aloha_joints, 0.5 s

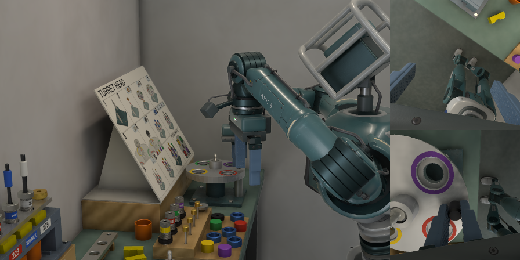R joints 118 80 -110 115 -83 94 -66, 379 -378 1105, 1 0 -100, -98 -19 -1, 17. L joints 159 71 -116 118 129 -115 71, 279 320 1293, -1 0 -100, 34 -94 0, 110. Torso joints 482. Base. Camera 152 1551 1670, 18 -96 -23, -98 -18 -1
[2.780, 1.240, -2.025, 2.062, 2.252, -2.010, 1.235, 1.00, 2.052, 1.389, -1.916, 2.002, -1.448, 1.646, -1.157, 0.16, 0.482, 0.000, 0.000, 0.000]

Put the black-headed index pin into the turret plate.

[2.780, 1.240, -2.025, 2.063, 2.252, -2.010, 1.235, 1.00, 2.044, 1.389, -1.918, 2.001, -1.451, 1.638, -1.158, 0.30, 0.482, 0.000, 0.000, 0.000]
